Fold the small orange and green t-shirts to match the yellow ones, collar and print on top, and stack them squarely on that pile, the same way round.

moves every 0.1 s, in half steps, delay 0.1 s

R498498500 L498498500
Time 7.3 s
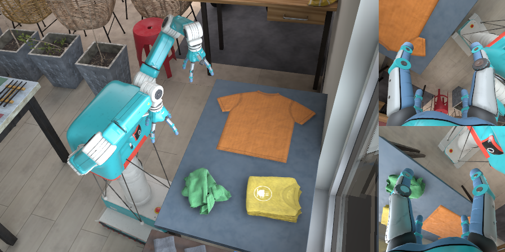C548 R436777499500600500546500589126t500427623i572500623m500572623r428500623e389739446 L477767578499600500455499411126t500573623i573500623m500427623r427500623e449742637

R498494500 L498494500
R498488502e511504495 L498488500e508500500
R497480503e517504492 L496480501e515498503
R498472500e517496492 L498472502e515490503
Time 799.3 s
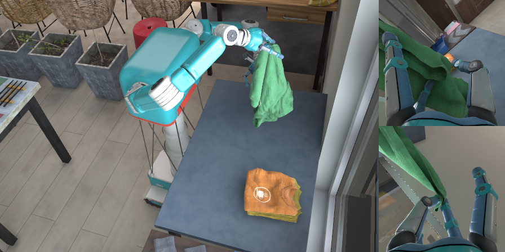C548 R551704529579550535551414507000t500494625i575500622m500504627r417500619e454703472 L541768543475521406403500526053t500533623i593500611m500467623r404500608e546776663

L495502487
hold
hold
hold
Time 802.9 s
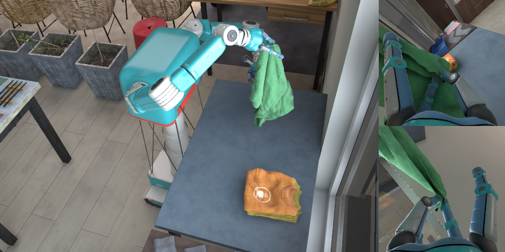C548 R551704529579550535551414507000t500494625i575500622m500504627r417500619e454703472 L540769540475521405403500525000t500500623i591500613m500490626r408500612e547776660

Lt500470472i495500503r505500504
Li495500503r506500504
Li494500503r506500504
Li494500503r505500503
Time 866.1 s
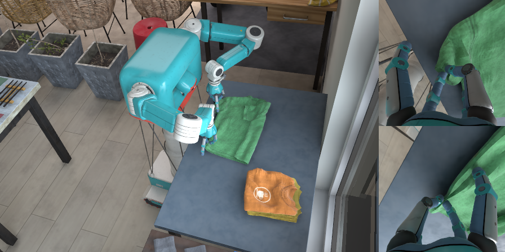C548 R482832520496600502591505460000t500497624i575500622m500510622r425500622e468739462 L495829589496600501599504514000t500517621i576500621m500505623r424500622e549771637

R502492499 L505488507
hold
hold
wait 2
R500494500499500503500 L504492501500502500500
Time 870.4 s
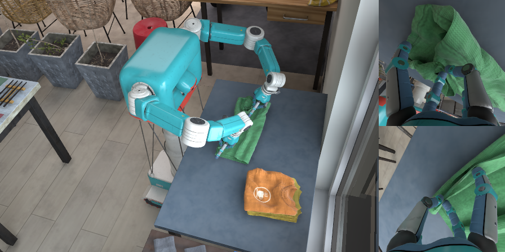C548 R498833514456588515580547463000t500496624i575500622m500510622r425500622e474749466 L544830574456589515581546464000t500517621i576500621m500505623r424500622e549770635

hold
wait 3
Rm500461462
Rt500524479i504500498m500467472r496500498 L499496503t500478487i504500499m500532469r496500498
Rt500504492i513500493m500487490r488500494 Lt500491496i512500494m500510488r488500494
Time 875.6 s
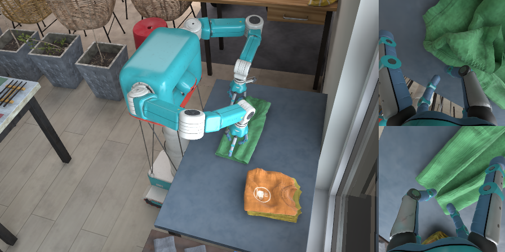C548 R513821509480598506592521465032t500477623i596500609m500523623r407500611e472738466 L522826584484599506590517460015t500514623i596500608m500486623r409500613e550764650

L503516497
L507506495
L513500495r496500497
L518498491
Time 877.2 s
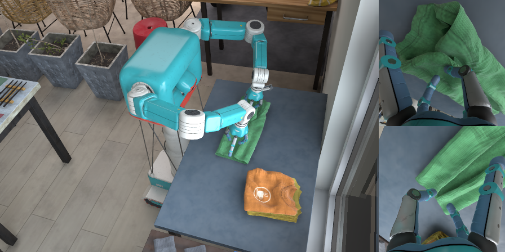C548 R513821509480598506592521465032t500477623i596500609m500523623r407500611e472738466 L542831574483598506590518460015t500514623i596500608m500486623r407500611e550766642

L520480491499506496500
L515476495496512495500
L509468497496516495500
L508464499496516495500
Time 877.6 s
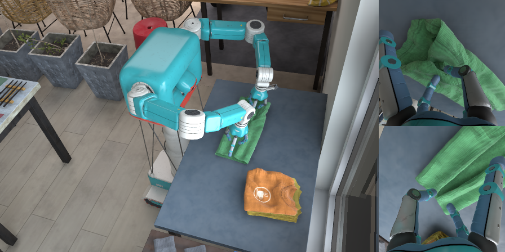C548 R513821509480598506592521465032t500477623i596500609m500523623r407500611e472738466 L547827572485599505588516456015t500514623i596500608m500486623r407500611e550763640

L506464498496512495500
L502468499496510495500
L501474502497508497500
L499480503499506498500
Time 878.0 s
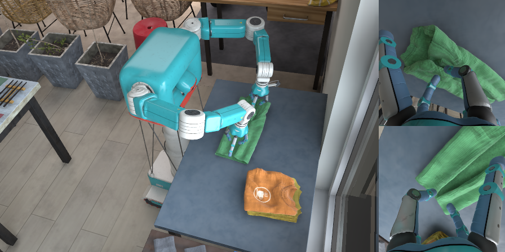C548 R513821509480598506592521465032t500477623i596500609m500523623r407500611e472738466 L549820571489599504584511447015t500514623i596500608m500486623r407500611e551759640

L498488501
L498494501
hold
hold
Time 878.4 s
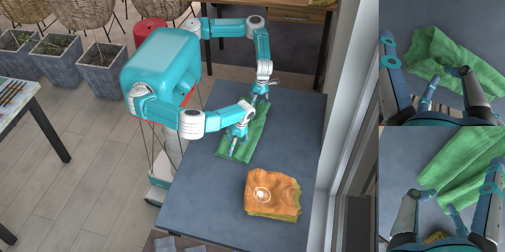C548 R513821509480598506592521465032t500477623i596500609m500523623r407500611e472738466 L549818571490599504583510445015t500514623i596500608m500486623r407500611e551758641

B496500500
B485500500
B475500500
B475500500
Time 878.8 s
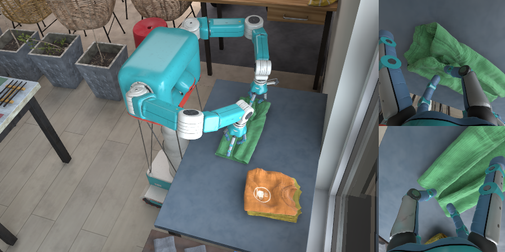C548 R510821511480598506591521466032t500477623i596500609m500523623r407500611e469738467 L545818573490599504583511445015t500514623i596500608m500486623r407500611e548758642

B484500500
B494500507
B497500521
B496500540
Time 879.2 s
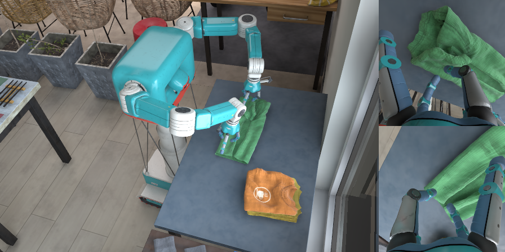C548 R505821514480598506592521467032t500477623i596500609m500523623r407500611e463738470 L540818576490599504583511446015t500514623i596500608m500486623r407500611e542758645

R494492506 L494494506 B495501552
B496503558
R504500501 B496505560
B497506555
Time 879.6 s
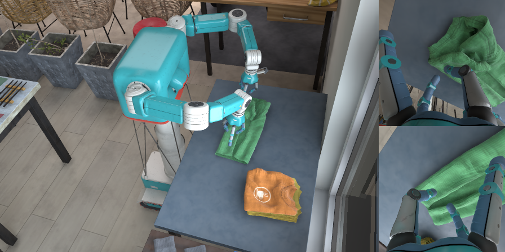C548 R513820526479598503596521480032t500477623i596500609m500523623r407500611e477738476 L538818593490599502590510459015t500514623i596500608m500486623r407500611e531758660

B497508539
B498511520
R498498496
L498496498
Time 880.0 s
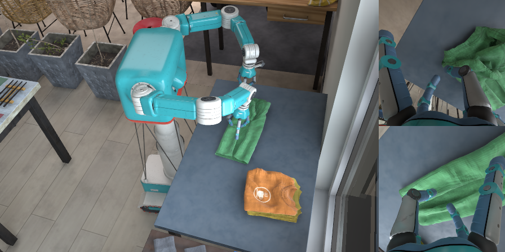C548 R518821534479598501597521489032t500477623i596500609m500523623r407500611e488738482 L537818603489599501594511467015t500514623i596500608m500486623r407500611e521758670

hold
hold
hold
R498498500
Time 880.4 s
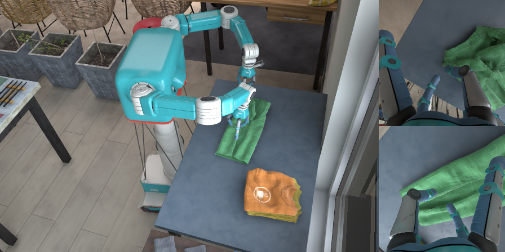C548 R517821534479598501597521490032t500477623i596500609m500523623r407500611e488738482 L536818603489599501594511467015t500514623i596500608m500486623r407500611e521758670

hold
hold
hold
R498496504t500497500m500503500 L504496498500504500500t500503500m500497500 B500500500
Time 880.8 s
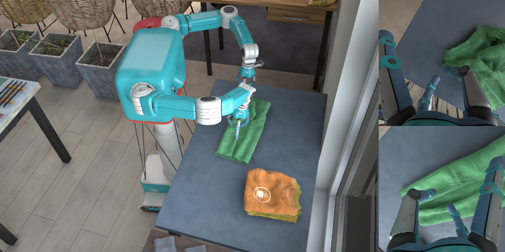C548 R517821534479598501597521490032t500477623i596500609m500523623r407500611e488738482 L536818603489599501594511467015t500514623i596500608m500486623r407500611e520758670

R497496508500500498500t500493500m500507500 L508494497500508498500t500511500m500489500
R495494514500498496500 L510492497500510498500t500515500m500485500
R497494516 L513494493498512498500
R496494518500498498500 L521494490498516498500
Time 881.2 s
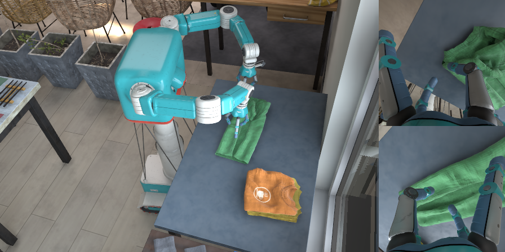C548 R516820536481598501598519490043t500471623i596500609m500528623r407500611e488738483 L538817602490599502592510462037t500526623i596500608m500475623r407500611e520758670

R494492523500498496500 L523492488498520498500
R492490527500498494500 L523490488500524498500
R492490529501498494500 L527490488500526496500
R495490531501498494500 L531490487498528496500
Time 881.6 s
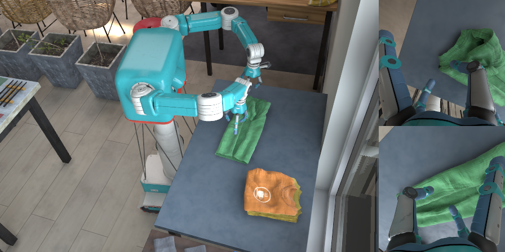C548 R516819541484599500598516492045t500471623i596500609m500529623r407500611e489737485 L543816600491600502585509448046t500530623i596500608m500470623r407500611e521757666

R495490535499498492500 L533490487498530496500
R493490537499498492500 L533488485498532496500
R495492537499498492500 L533488485498534494500
R497492534501498492500 L529490486498534494500
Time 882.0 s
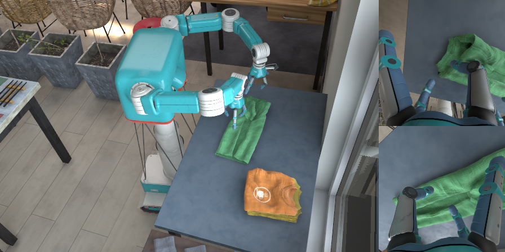C548 R515818548489599500599511493045t500471623i596500609m500529623r407500611e491735489 L551815597494600502571506430046t500530623i596500608m500470623r407500611e522757661

R497492534501496492500e506488526 L527492486498532496500
R497492534500496494500 L525492486498532496500
R497492534500498494500 L523492488498534496500
R499494532501498492500 L521494488498534496500
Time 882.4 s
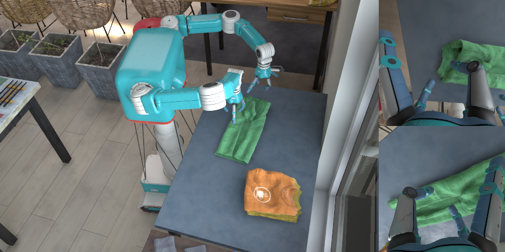C548 R515817556494600500600506496045t500471623i596500609m500529623r407500611e492733495 L557813594497600502551503414046t500530623i596500608m500470623r407500611e522756655

R501496532501496492500 L519496488498532496500
R503496532499494494500 L515496491498532496500
R505496532500492496500 L511496493498534496500
R506496528500486498500 L511496491498534498500
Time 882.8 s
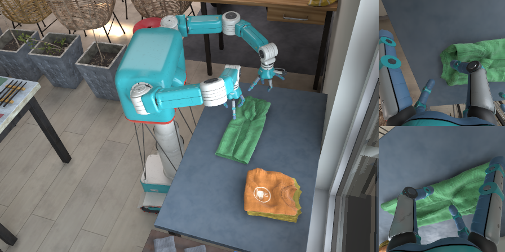C548 R516816563499600500600501499045t500471623i596500609m500529623r407500611e494732500 L561813592500600500529501404046t500530623i596500608m500470623r407500611e522756652

R504498526500482498500 L511498489500532500500
R504498526500482498500 L509498489500532500500
R504498526500482500500 L509498489500534498500
R504498524500482500500 L509498489500534498500
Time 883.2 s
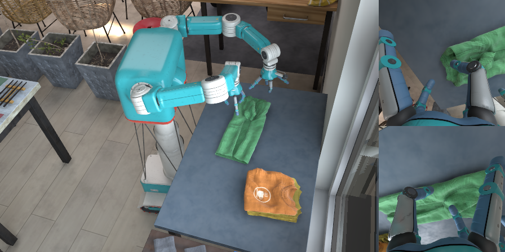C548 R518816568500600500599500511045t500471623i596500609m500529623r407500611e495734505 L564813589500600500504500400046t500530623i596500608m500470623r407500611e522756648

R504498524500482500500 L507498489500534500500
R504498524500482500500 L507498489500532500500
R504498526500482500500 L505500490500532500500
R504498524500482500500 L505500488500534498500
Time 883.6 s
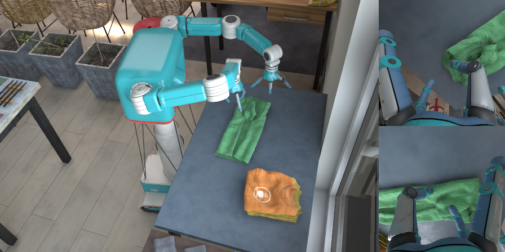C548 R519816573500600500597500525045t500471623i596500609m500529623r407500611e496736510 L566813587500600500479500402046t500530623i596500608m500470623r407500611e521756644

R504498524500482500500e502502524 L505500488500534498500
R506498526500482500500 L503500490500534500500
R506498528500482498500 L501502492500532500500
R507498530500480500500 L501502490500532500500
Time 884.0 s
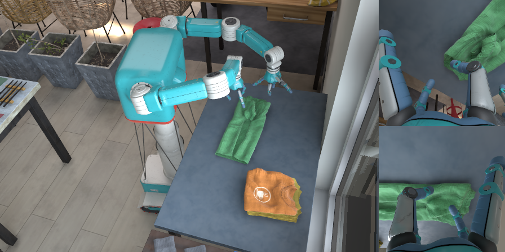C548 R520816579500600500593500538045t500471623i596500609m500529623r407500611e497737515 L567814585500600500455500411046t500530623i596500608m500470623r407500611e521757640

R509498529500480500500 L499502488500534498500
R509500531502482500500 L497500490500534500500
R509500533500482498500 L497502490500532500500
R511502535498478496500 L495504492500528502500
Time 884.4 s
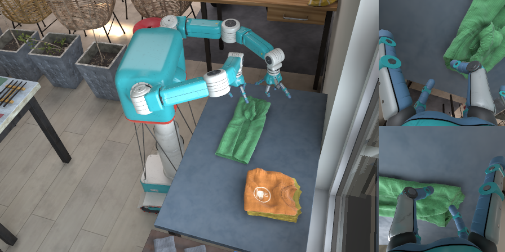C548 R523817585500600500586500551045t500471623i596500609m500529623r407500611e497740521 L567815582499600500434500424046t500530623i596500608m500470623r407500611e520757637

R513504535498476496500 L496506494502526504500
R513508533498478496500 L496510494502524504500
R515508531500480496500 L495510492500520502500
R513508529500482496500 L494508495500518502500
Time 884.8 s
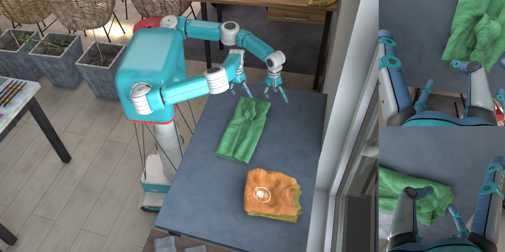C548 R526819592502600498577499564045t500471623i596500609m500529623r407500611e497743529 L567818581497600501421498438046t500530623i596500608m500470623r407500611e519758633

R510506525498486496500 L494506497502514502500
R508504517498488498500 L496504498502510502500
R507502513500492498500 L498502498500508502500
L498500498
